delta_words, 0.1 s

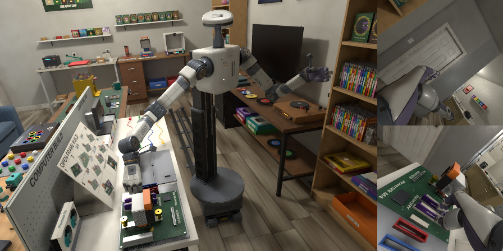R -262 690 776, 0 100 -9, 22 -9 -97, 3, tips 15 38 124, 22 56 126, 6 56 126, -10 43 56, -22 42 51. L 586 307 1144, -73 -17 -66, -68 19 71, 96, tips 15 12 123, 21 -106 124, 4 -106 125, -13 -107 122, -28 -104 102. Base. Camera 740, -3 43 90, 100 8 0

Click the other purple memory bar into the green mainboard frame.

R right 0 tipaway 0 open 7t500496500i500505500m500505500r500500500l500500500 L right 0 B500500500
